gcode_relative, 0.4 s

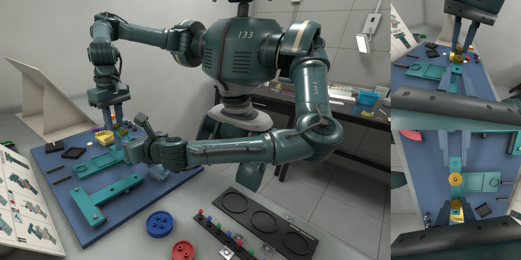R 453 -192 970, 1 0 -100, 100 8 1, 26. L 465 -104 946, -12 -96 -27, -99 13 0, 22. Base. Camera 759 342 1249, -72 -52 -46, -60 80 3

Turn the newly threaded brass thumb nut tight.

T1 G91 G1 X-0.1 Y0.5 Z0.0 A0.0 B0.2 C-19.5 S0.2
T2 G91 G1 X0.0 Y0.0 Z0.0 A0.0 B0.0 C0.0 S0.0
